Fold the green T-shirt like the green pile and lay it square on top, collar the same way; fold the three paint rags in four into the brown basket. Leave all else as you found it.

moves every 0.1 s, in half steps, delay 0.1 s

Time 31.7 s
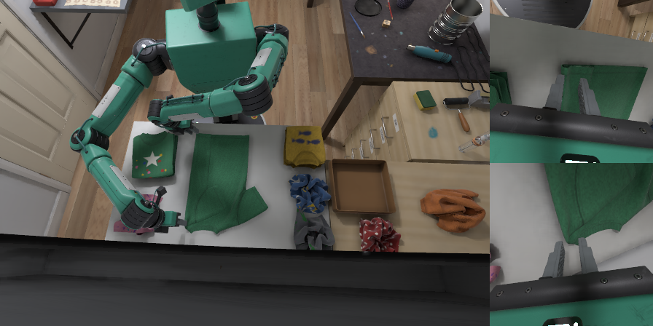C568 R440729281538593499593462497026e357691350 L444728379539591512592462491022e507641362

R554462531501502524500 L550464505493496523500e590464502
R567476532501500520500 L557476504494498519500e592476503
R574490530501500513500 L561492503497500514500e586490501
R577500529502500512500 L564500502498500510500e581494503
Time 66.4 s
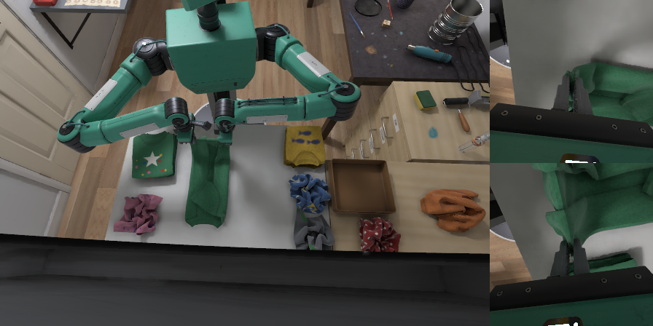C568 R446717362504600501496501400007e353681351 L481717361495600502496502400007e575655367

R499466461503500499500 L499468461
R499472456503500499500 L499472456502500501500
R499474456504500500500 L499474456504500500500
R500476457e503486497 L499478454504500500500
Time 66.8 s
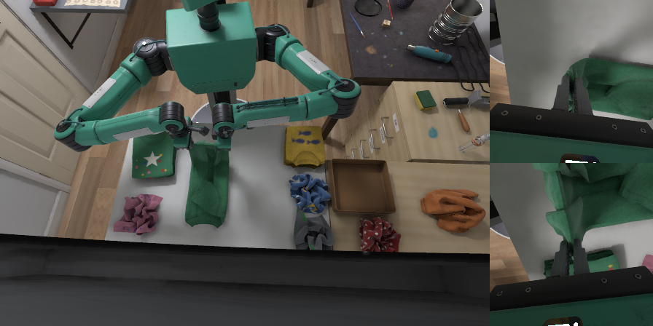C568 R446710353505600503496503400007e353678351 L480710352495600504496504400007e574652366

R499478454504500502500e503472499 L499480454e493502495
R500480452504500502500e500466500 L499480454502500501500e483500493
R500482452504500500500e503478499 L500482452504500500500e480500492
R498486452 L499486450504500500500
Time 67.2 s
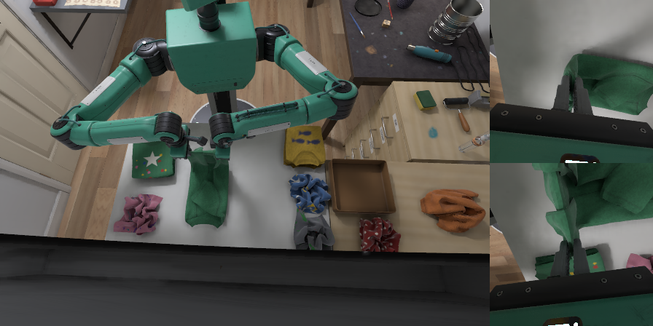C568 R446706343504600507497507400007e354673351 L480706341495600507497507400007e571652365

R498490452503500499500 L498492452504500500500
R499496450504500500500 L496496451504500500500
R499502450506502500500 L499502450504500500500
R500510452506502500500e514492493 L500510452504500500500
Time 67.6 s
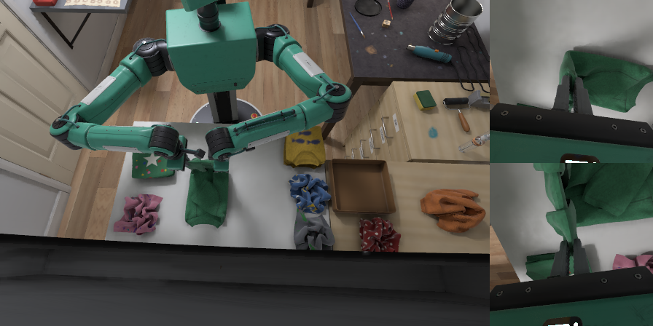C568 R445703332505599510497510401007e355672350 L479704330495599512497511401007e566653363

R499516454504500500500e510482496 L500516452504500500500
R499518456504500500500e511494494 L499520454504500500500
R499522456504500500500e517508490 L499524456504500500500
R500526457504500500500 L498526458504500500500
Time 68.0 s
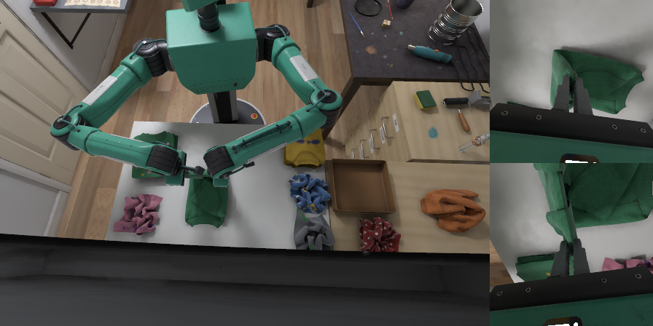C568 R445707321505599515496515401007e358670349 L479707320496599516497516401007e560657360

R500528459506500500500 L500528459506500500500
R499528461506500500500 L499526461506500500500
R498528462504500500500 L501530461504500500500
R500532463504500500500 L500532463504500500500e461522489
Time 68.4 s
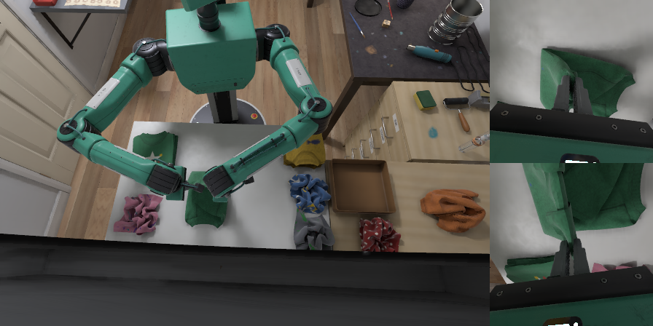C568 R444713312505598520496520402007e361673347 L479713310496598521497521402007e554661357

R500534463504500500500 L499534465504500500500e461522490
R500536468504500500500 L498536467504500500500e459528490
R500538470504500500500 L500538470504500500500e462530493
R499538471506500500500 L501540472504500500500e456530491
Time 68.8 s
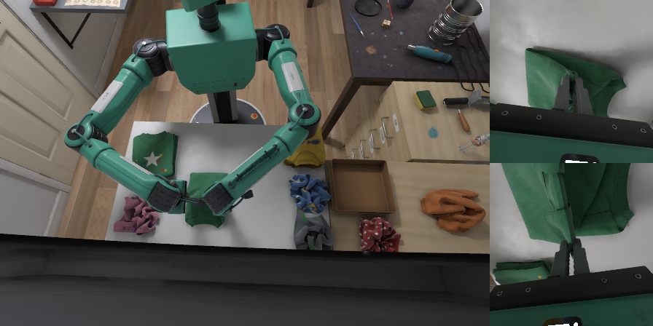C568 R444721303505597524497524403007e365677345 L478721302496597525497525403007e546666355

R501540472506500500500 L500542474504500500500e455534493
R500542474 L500542474504500502500e457530495
R500542478502500501500 L501542477504500502500
R500532485502500501500 L501534483
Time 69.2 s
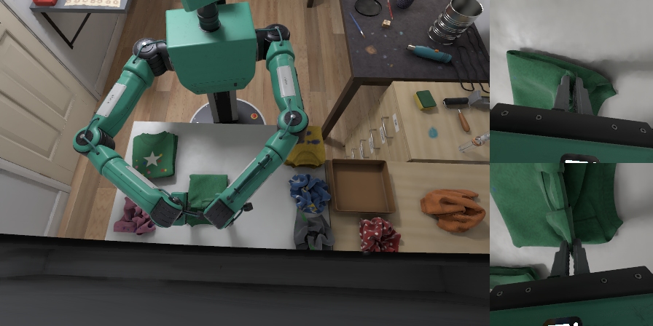C568 R444730297505596528497528404007e370681343 L478730296496596529496529404007e538672353

R500522489 L501524492
R502510496 L503510497
R502502501500500500500 L502502501
hold
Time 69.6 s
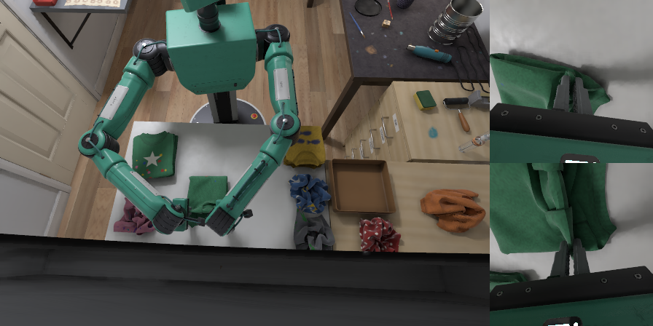C568 R443736294505596529497529404007e372684342 L478736293496595530496530405007e533676353

hold
L501498503
R503498503
R504498506 L501496507
R503498508501502498510 L500494511501500498510
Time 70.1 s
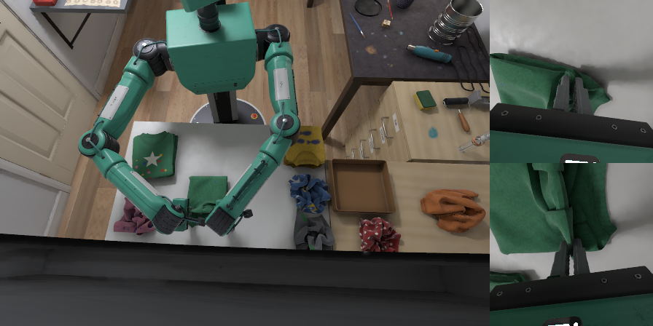C568 R444736294505596529497529404007e372684342 L478736293496595530496530405007e533676353

R501496507 L501494509
R500494504501500498509 L500494504500500500514
hold
R501494503 L504494502
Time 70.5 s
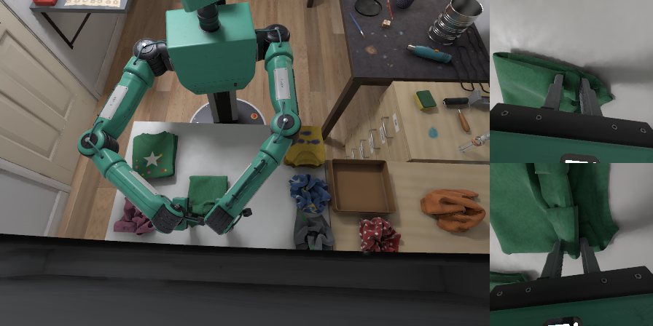C568 R444735295507595530496530405026e371684343 L478735294496595530496530405026e534676353

hold
R501494503 L501492503
R501484498496500500500 L500482500496500500500
R500470496491500501500 L502472496491500501500
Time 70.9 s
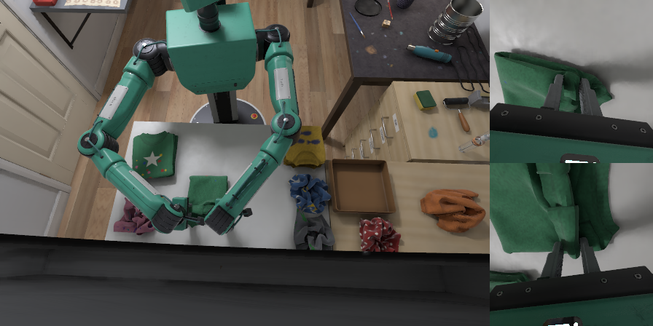C568 R444734295507595529496530405026e371684343 L478734293496595530496530405026e534675353

R501460498484500502500 L503462497485500500500
R503458503480500502500 L503460503480500501500
R503464519476500501500 L502462520476500501500
R503472536474500500500 L502474538474500500500e568466513
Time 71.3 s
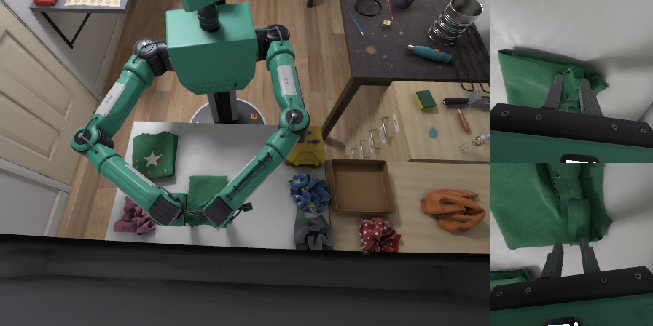C568 R444727295506598517496517402026e368680343 L478727293496598518496518402026e540670354

R503488546476500501500 L503488546476500501500e566474514
R503500545478500500500 L503502546480500502500e557484515
R501506529 L503506529488500502500
R502502512497500501500
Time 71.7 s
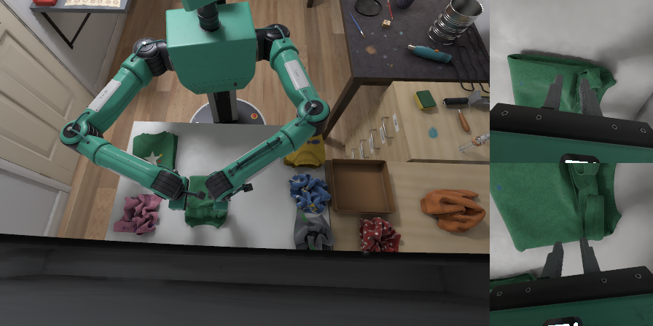C568 R444725303506600500496500400026e360677348 L478725302495600501496501400026e554664357

hold
R502498501500500500500
hold
hold
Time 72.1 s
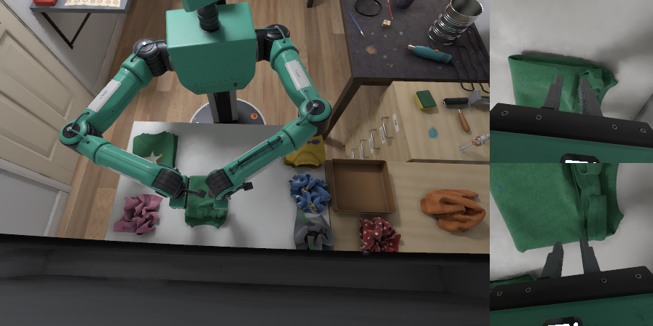C568 R444725303505600500496500400026e359678348 L478725302495600501496500400026e555663357

L503498503
L503496503
hold
hold
hold
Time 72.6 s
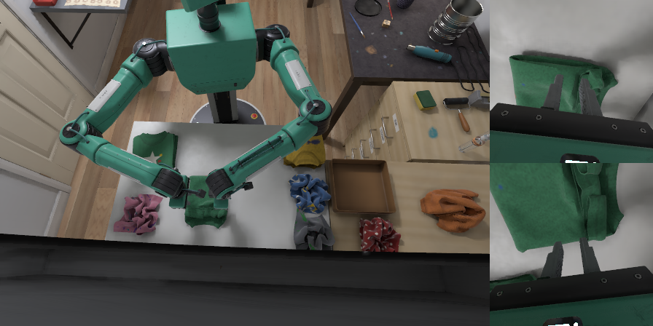C568 R444725303505600500496500400026e359678348 L478725302495600501496501400026e555663357

R508506501500500496493 L495506502500500504493
R514514502499500491482 L488512502500500511482
R517522501499500487500 L485520500499500517500
R520528498499500482494 L483526499499500519495
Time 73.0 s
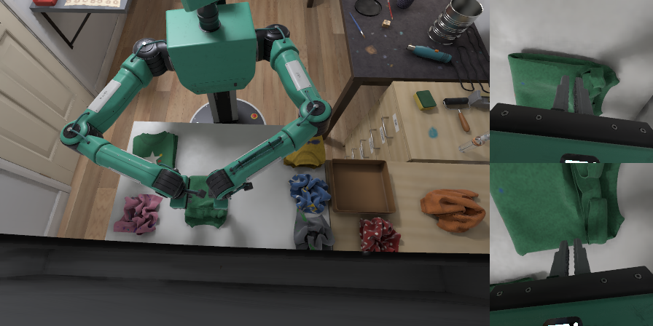C568 R445727303509600500496500400005e359679348 L477727302492600501496500400005e556665357

R515532495498500484500 L487532499500500515500
R507532494498500488500 L493534495500500511500
R503528488e505512498 L498528488
R501522481 L499522480
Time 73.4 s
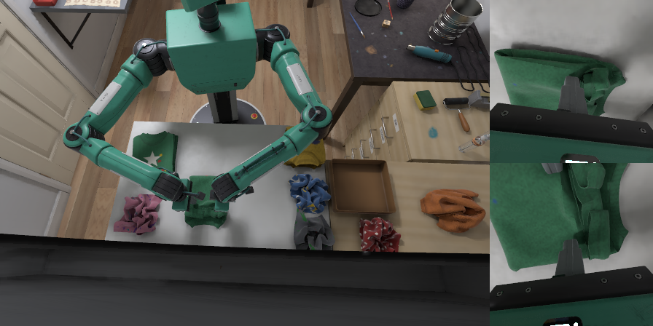C568 R448735302520598499496500400000e357685349 L474734301480598501496500400000e558673357

R501510472 L499512471
R498504467 L498504467
R499500465 L500500463e472502495
R502498464 L500500463
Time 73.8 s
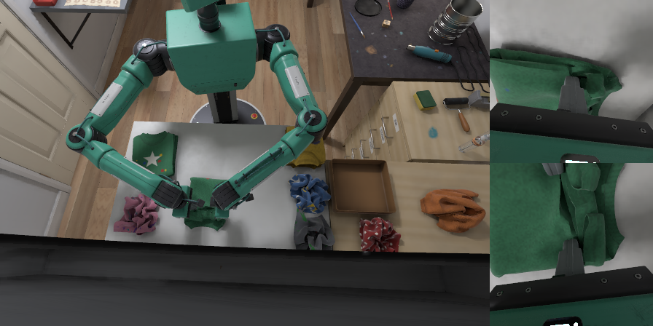C568 R448737296520598499496500400000e359685348 L474737295480598501496500400000e554675356

R500498463 L501498466
R499500465 L499500465
R499500465 L500500463
R499498465 L499500465
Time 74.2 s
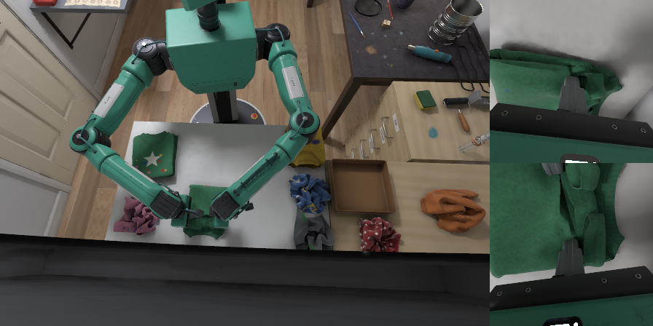C568 R448738288520598499496500400000e363685346 L473737287480598501496500400000e548676355

R499498465 L501498466
R500494468 L500496468
R501482477 L499482476
R501470487 L501470487
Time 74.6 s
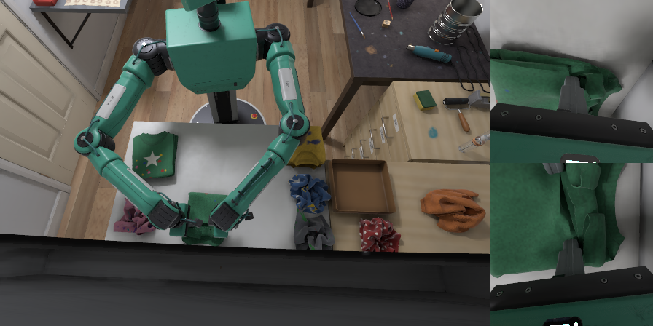C568 R447737280520598499496500400000e367685344 L473737279480598501496500400000e540677353

R502468496 L501468498
R502476501 L504476502
R501488503
hold
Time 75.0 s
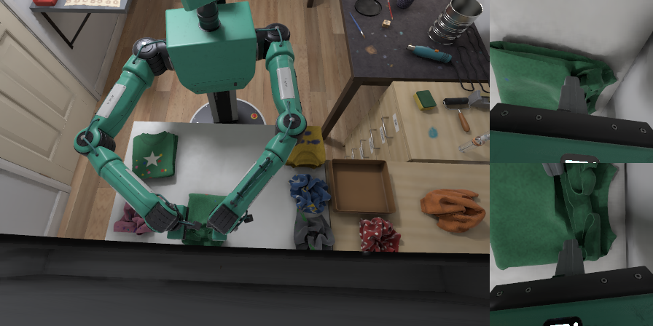C568 R447732278520598499496500400000e369682344 L473731277480598501496500400000e538675353

L501498503
hold
hold
R502496505500500500514 L500494504499500502514
R503484514500500500508 L500484515499500502508e510486502
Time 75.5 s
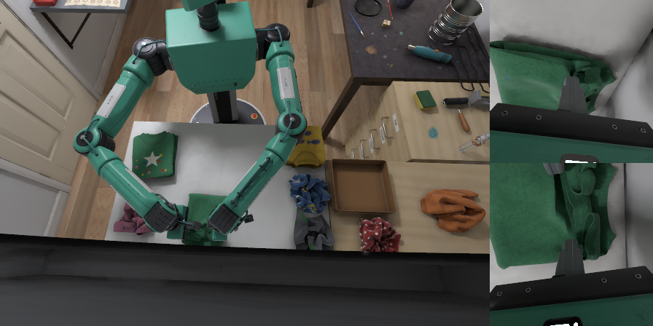C568 R447732278520598499496500400000e368682344 L473731277480598501496500400000e538675353

R505468526500500500521 L503470529500500500510e523478503
R504456543 L503456546
R504456558501500503510 L504454560500500500517
R501470572502500505500 L505470571499500497500
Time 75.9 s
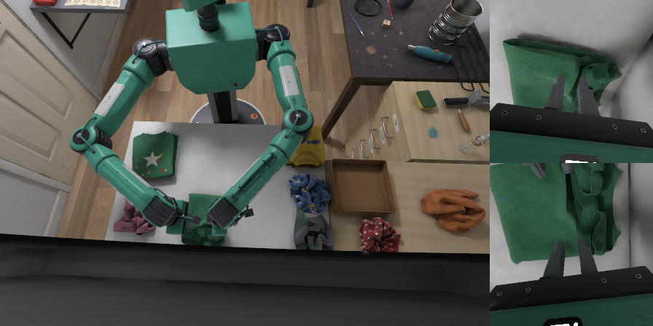C568 R448727283520598499496500400021e366680345 L473726283480598500496500400020e544670354

R497488576501500507507 L509490579500500494506
R493498581501500509500 L512500583502500490500e544480514
R493500581500500511506 L512502583502500490507
R493500581501500509500 L512502583502500490500
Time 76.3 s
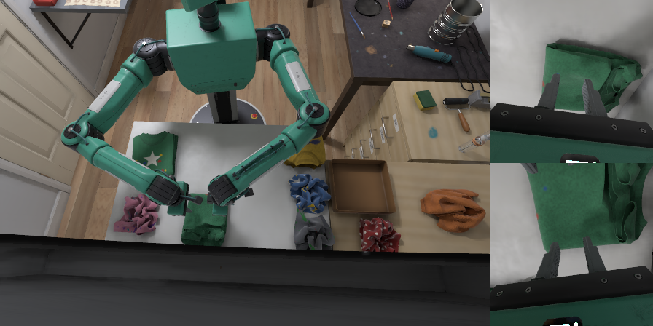C568 R447723299515599499496500400036e359678348 L475723298484599500497499400035e556666357

R494502584503500510506 L514504581502500490505
R492502583503500510500 L517504580501500492500
R493502579501498509500e486492507 L515504580501502492503e528488511
R496502563501500507500e491492507 L513504564500500494500e518484509
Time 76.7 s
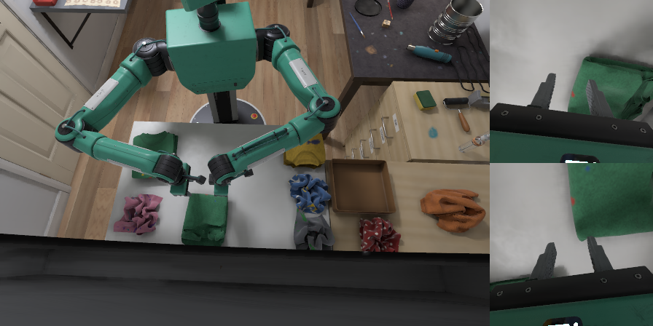C568 R445723316508600499496500400048e354678351 L477723315491600500497499400047e564663360

R497500544 L508502544500500496500e510490506
R499500523501500503500 L504502523
R501498509502498501505 L501500507
hold
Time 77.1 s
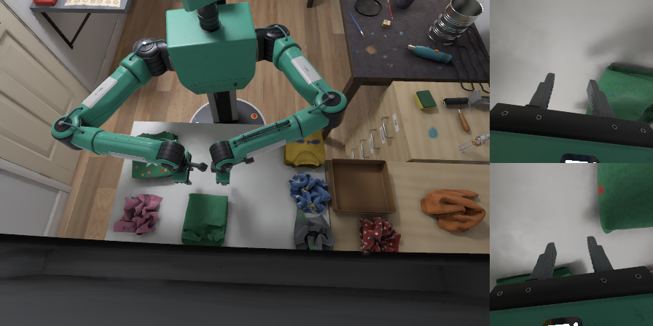C568 R444724326505600500496500400048e352676352 L479724325495600499496499400050e567660362

R500500500500500500497
hold
R501498503
hold
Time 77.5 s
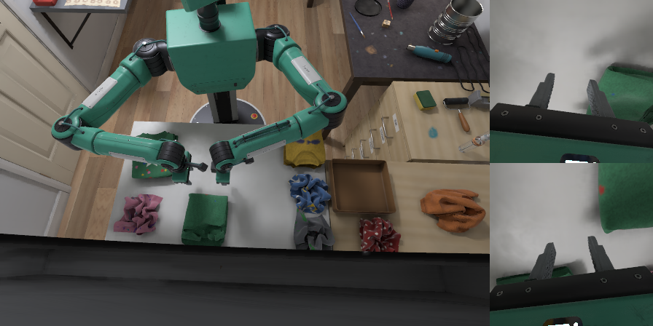C568 R444724326505600500496500400050e352676352 L479724325495600500496500400050e567660362

L501498503
hold
R500498500 L500498500
R499498491 L500498489
R500500478497502501503 L501500477500502500503
R501504466 L503504462498502499500
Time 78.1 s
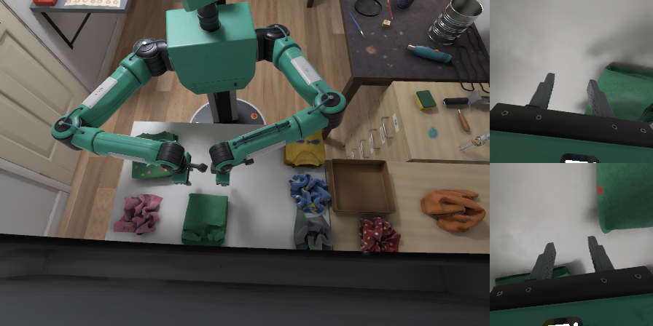C568 R444724325505600500496500400050e352676352 L479724323495600500496500400050e566660361

R500508459498504499494 L502508453496502500495
R499512454496504498500 L500512448496504500500
R499516454496504500497 L499516450496504500500
R500522457495504502500 L499522454496504500500
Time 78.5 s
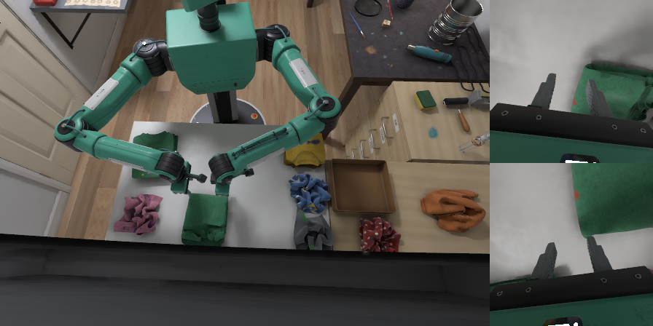C568 R444727315505600498494498400046e354678351 L479727313495600498494498400047e563663360

R501528461494502500500 L500528459496502500500e478514491
R503538471494500500500 L497538471496500500500
R501544483496500500500 L498542484496500500500
R500538494 L500538494
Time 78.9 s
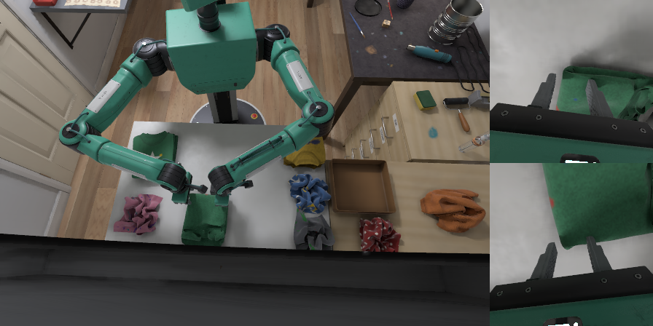C568 R444734307505600494493495400046e356680350 L478734305495600496493495400047e559666358

R500526500 L503526499498500499500
R501512503 L501512503
hold
hold
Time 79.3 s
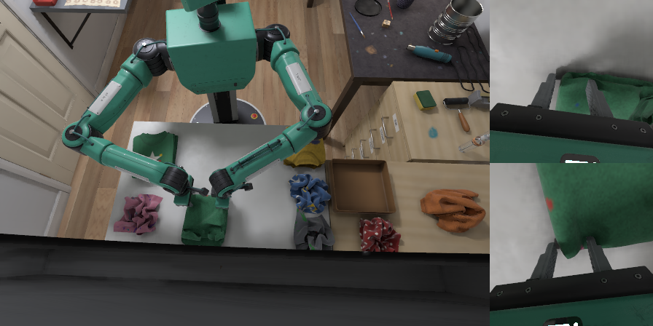C568 R444739307505600494492494400046e356683350 L478739304495600495492494400047e558670357

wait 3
L502500501
hold
hold
L499500502
hold
hold
R502500501 L502502501
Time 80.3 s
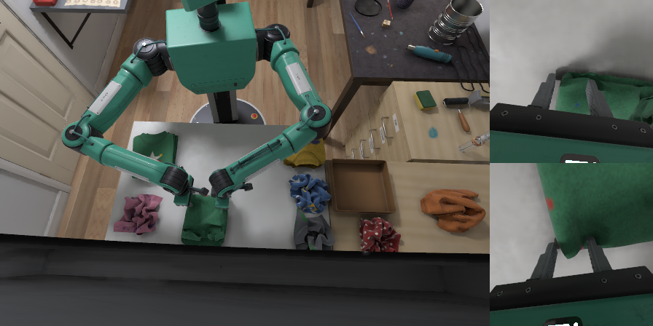C568 R444739307505600494492494400046e356683350 L478739304495600495492494400047e558670357

R502502501
R502504501 L501502503
R501504503 L501502503
L501504503
